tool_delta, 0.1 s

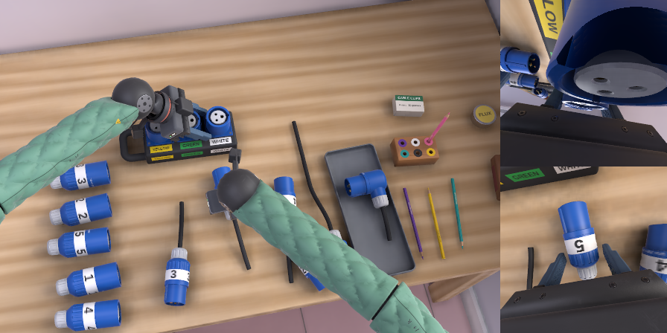R 24 1317 486, -7 97 25, 96 0 26, 68. L -41 1279 663, 67 73 12, -17 0 99, 54. Camera 1346, 5 92 40, 100 -5 0

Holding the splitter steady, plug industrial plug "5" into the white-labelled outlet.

R500500500500500500500 L502500503500500500490
